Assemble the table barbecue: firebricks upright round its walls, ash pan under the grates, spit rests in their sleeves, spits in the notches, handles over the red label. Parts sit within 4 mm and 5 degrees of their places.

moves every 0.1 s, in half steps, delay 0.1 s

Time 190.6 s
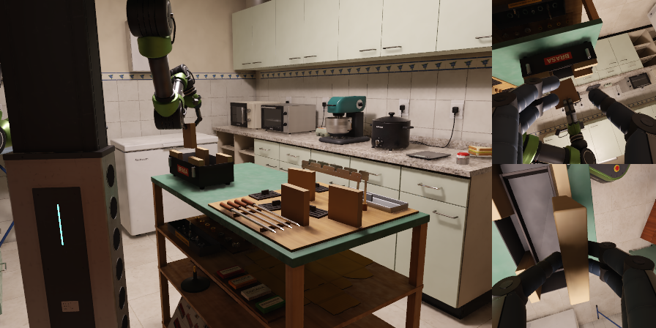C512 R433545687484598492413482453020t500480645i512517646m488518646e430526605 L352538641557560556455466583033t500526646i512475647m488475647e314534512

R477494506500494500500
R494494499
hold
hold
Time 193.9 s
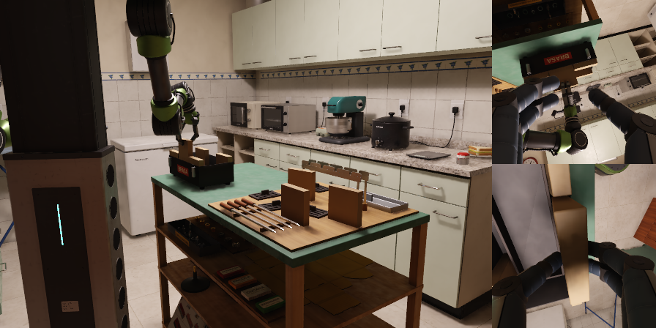C512 R430564686476597496418478448020t500480645i512517646m488517646e430531596 L352538641557560556455466583033t500526646i512475647m488475647e314534512

R498548495
hold
R499506497
hold
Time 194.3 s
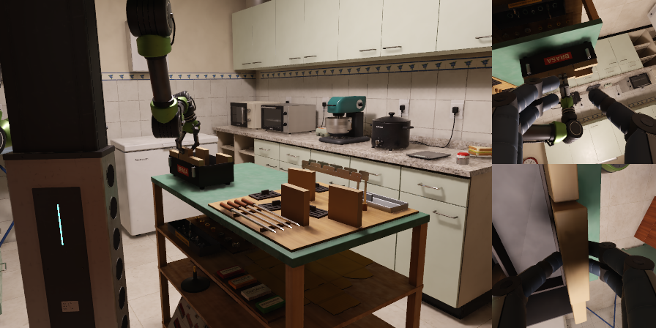C512 R430573686475597497418477448020t500480645i512517646m488518646e430533593 L352538641557560556455466583033t500526646i512475647m488475647e314534512

hold
hold
R496510498
R494526499501502498500
R493538496502502496500
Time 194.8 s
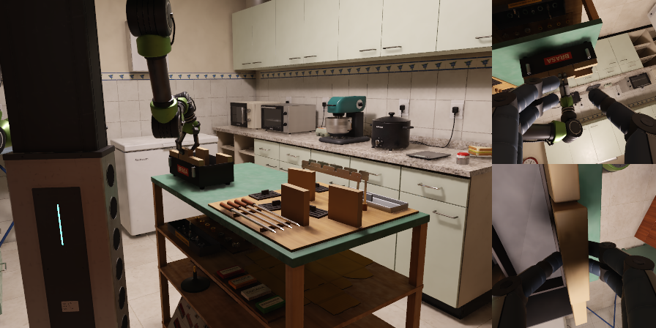C512 R430574686475597497418477448020t500480645i512517646m488518646e430533593 L352538641557560556455466583033t500526646i512475647m488475647e314534512

R493536496503500495500
R496524495
hold
hold
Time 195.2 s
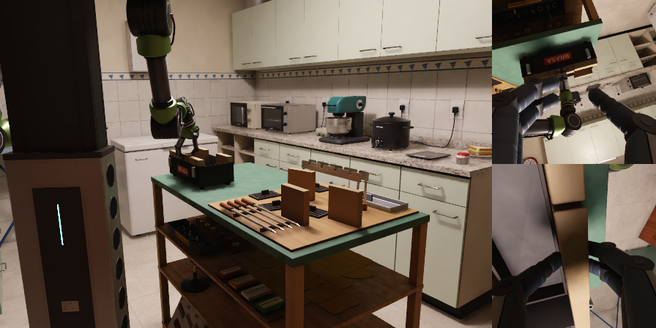C512 R429580686477597498417480448020t500480645i512517646m488518646e430534592 L352538641557560556455466583033t500526646i512475647m488475647e314534512

hold
R499500497t500515494i500487495m500489496
Rt500505499i500495499m500496499
Rt500499500i500501500m500501500
Rt500498500i500502500m500502500
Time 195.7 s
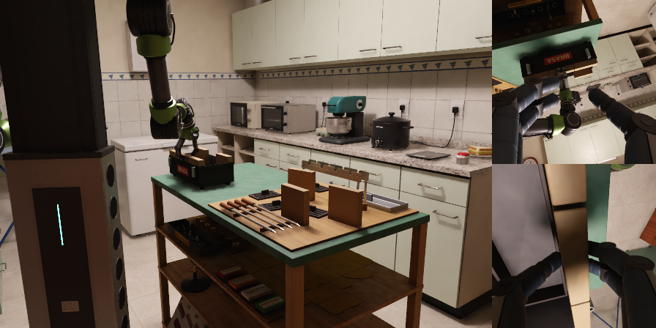C512 R429581686478597498417480448021t500479645i512517646m488518646e430534591 L352538641557560556455466583033t500526646i512475647m488475647e314534513

Rt500497500i500503500m500503500
Rt500497500i500504500m500504500
Rt500496500i500506500m500504500
Rt500498500m500504501
hold
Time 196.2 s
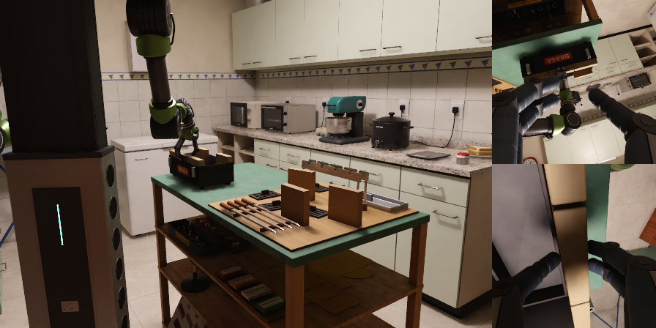C512 R429581686477597498417480448030t500475646i512522647m488522646e430534592 L352538641557560556455466583033t500526646i512475647m488475647e314534513

hold
Rm500501500
hold
R499496497
R499490497
R499478497
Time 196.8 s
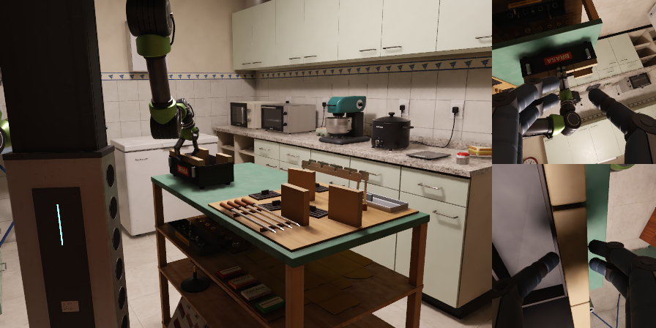C512 R429581686477597498417480448034t500474646i512525647m488525647e430534591 L352538641557560556455466583033t500526646i512475647m488475647e314534513

R501456498
R501434498
R501416498
R497408496502500501500
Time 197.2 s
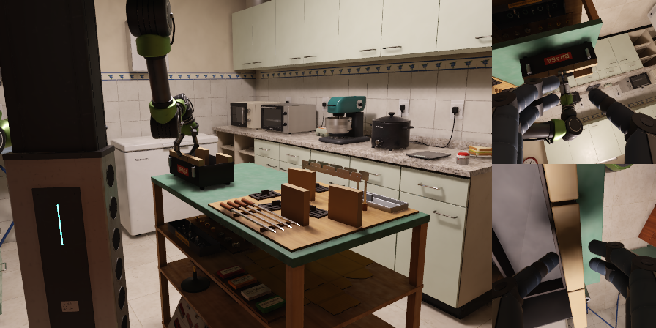C512 R429574686478597498417480448034t500474646i512525647m488525647e430533592 L352538641557560556455466583033t500526646i512475647m488475647e314534513

R480412487512494502500
R462420473525488504500
R446430461534482504500
R442436452538478504500
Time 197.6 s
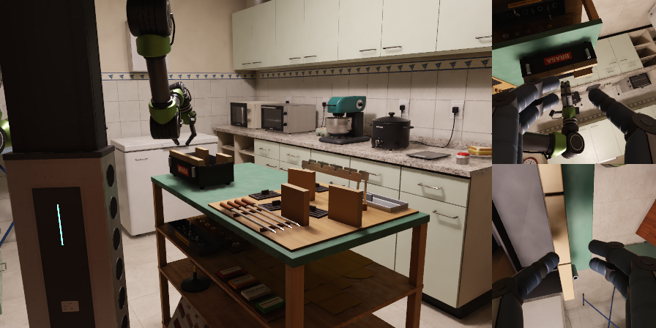C512 R426561684476597505419483443034t500474646i512525647m488525647e429534592 L352538641557560556455466583033t500526646i512475647m488475647e314534513

R441442444540476505500
R444450439539474507500
R445462433537472508500
R447474425535470507500
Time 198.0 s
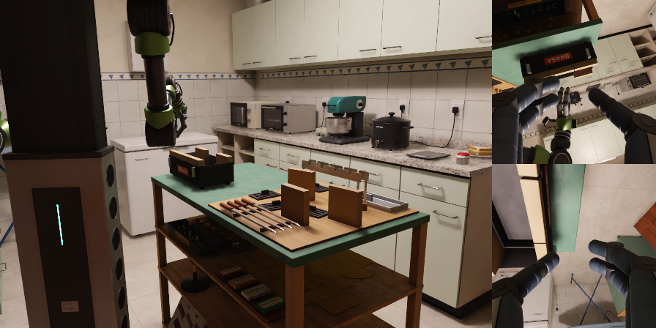C512 R417552676473594522428495431034t500474646i512525647m488525647e428538577 L352538640558560556455466583033t500526646i512475647m488475647e314534513

R449480421534468509500
R449480421534468509500
R450476427533470510500
R451472429535470511500
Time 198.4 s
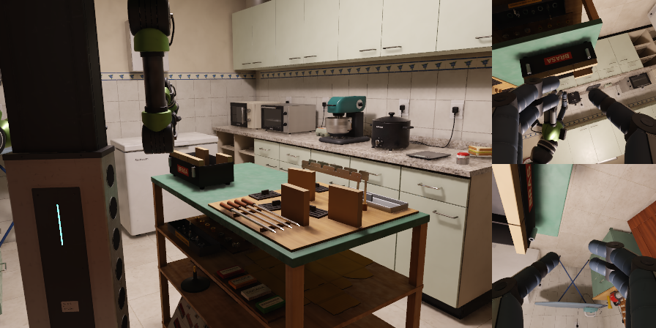C512 R408549665465587534440507420034t500474646i512525647m488525647e430541559 L352538641558560556455466583033t500526646i512475647m488475647e315534513

R452470432535470511500
R454468433536472514500
R455466434537472515500
R456468432536474517500
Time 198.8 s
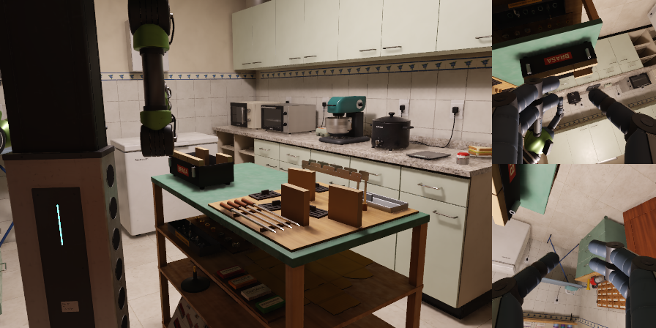C512 R400544655454578543453519414034t500474646i512525647m488525647e433540541 L352538641558560556455466583033t500526646i512475647m488475647e315534513

R460470430537476519500
R464476430535478520500
R476482447525484517500
hold
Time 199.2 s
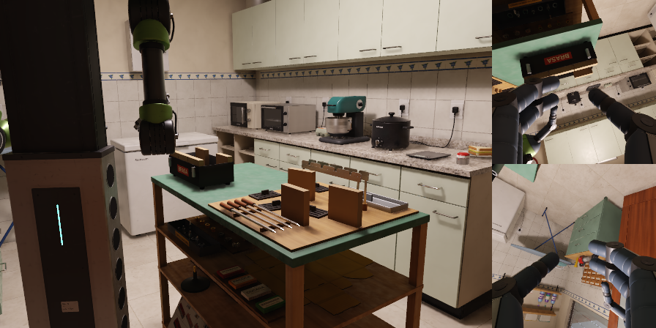C512 R394539644441564550462532413034t500474646i512525647m488525647e438536523 L352538640558560556455466583033t500526646i512475647m488475647e315534513

hold
R498500499502500501500
hold
R498500499
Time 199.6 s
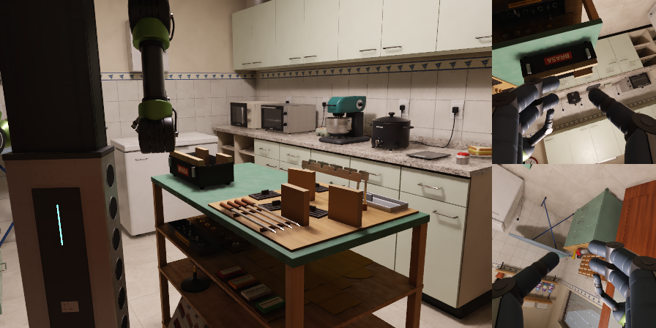C512 R393538642438560551462534414034t500474646i512525647m488525647e439534518 L352538640557560556455466583033t500526646i512475647m488475647e315534513

hold
hold
R501500498
hold
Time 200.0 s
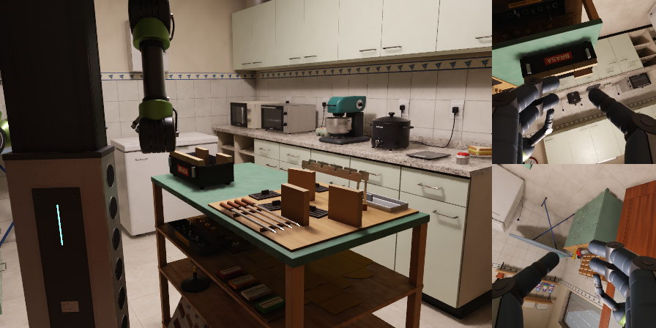C512 R392538642438560551462534414034t500474646i512525647m488525647e439534517 L352538640557560556455466583033t500526646i512475647m488475647e315534513

B500500497
B500500493
B500500487
B500500481
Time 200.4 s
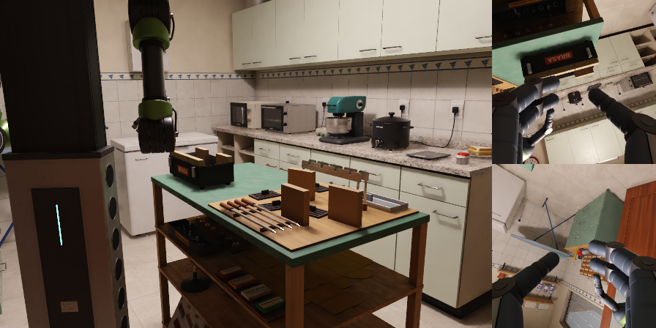C512 R394538642439560552461534414034t500474646i512525647m488525647e439534517 L353538641558560555456466583033t500526646i512475647m488475647e314534513

B500500475
B500500470
B500500465
B500500459
